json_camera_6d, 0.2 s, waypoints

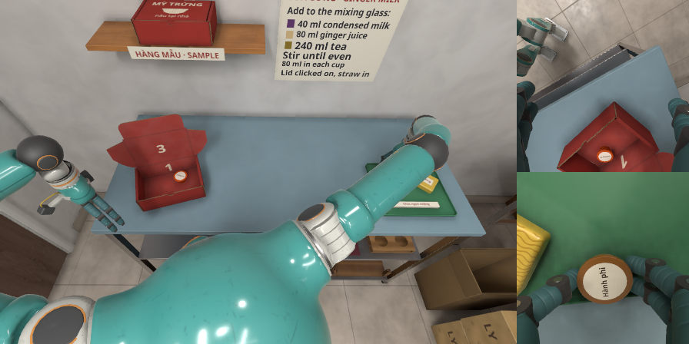R 545 -15 1034, -2 59 81, -100 -9 4, 41, tips 0 -29 145, 12 29 146, -12 30 147. L -434 105 693, -2 60 80, -84 -44 32, 126, tips 0 75 146, 12 -74 146, -12 -74 147. Base. Camera 833, 2 -60 -80
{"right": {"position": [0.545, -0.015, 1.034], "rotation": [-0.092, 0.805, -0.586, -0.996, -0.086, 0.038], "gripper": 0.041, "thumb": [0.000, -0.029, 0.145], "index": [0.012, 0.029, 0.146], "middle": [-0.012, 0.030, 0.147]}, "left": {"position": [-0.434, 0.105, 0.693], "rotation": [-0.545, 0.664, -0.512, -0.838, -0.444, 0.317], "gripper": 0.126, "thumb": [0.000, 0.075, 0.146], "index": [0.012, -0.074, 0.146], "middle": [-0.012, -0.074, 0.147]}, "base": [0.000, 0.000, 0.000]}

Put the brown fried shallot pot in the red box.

{"right": {"position": [0.545, -0.015, 1.034], "rotation": [-0.092, 0.805, -0.586, -0.996, -0.086, 0.038], "gripper": 0.026, "thumb": [0.000, -0.020, 0.143], "index": [0.012, 0.022, 0.145], "middle": [-0.012, 0.022, 0.145]}, "left": {"position": [-0.435, 0.105, 0.693], "rotation": [-0.545, 0.664, -0.512, -0.838, -0.444, 0.317], "gripper": 0.126, "thumb": [0.000, 0.075, 0.146], "index": [0.012, -0.074, 0.146], "middle": [-0.012, -0.074, 0.146]}, "base": [0.000, 0.000, 0.000]}
